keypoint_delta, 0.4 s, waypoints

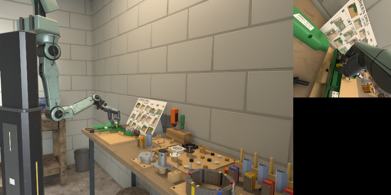R -244 363 1613, 26 94 -24, 91 -15 38, 0, tips 21 43 148, 22 69 150, 8 54 76, -13 51 68. Base. Camera 431, 0 9 100, 100 -1 0

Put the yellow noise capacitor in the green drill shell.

R500501497493501496502500500t501511496i502488496m500499501r500500500 B500500500
